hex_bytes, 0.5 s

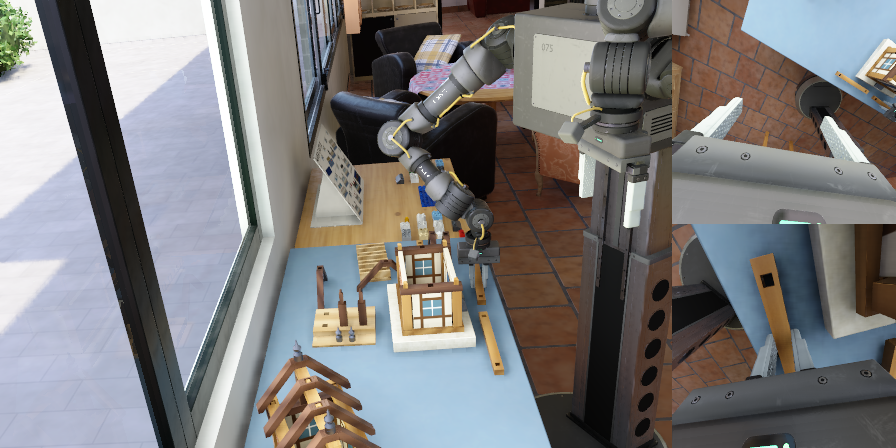R 308 963 1593, 0 100 0, -100 0 10, 21. L 378 439 927, 0 100 0, -21 0 98, 110. Base. Camera 978, -4 42 91, 100 10 0

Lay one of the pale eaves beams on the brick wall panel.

83D8105C7800800800FFF800800800800800800000800800800
